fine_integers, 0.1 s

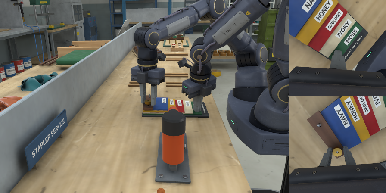R 499 143 52, 0 0 -100, -90 44 0, 31. L 326 139 26, 1 -26 -97, -82 -56 15, 0. Base. Camera 415 1030 388, 10 -94 -34, -99 -10 -2
49879,14257,5238,16532,-26651,-2,3133,32572,13886,2646,25785,-13356,1865,0,0,0,0

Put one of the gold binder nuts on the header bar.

49879,14277,5219,13236,-28469,32,3648,32651,13836,2096,25773,-13371,1908,22,-4,19,1
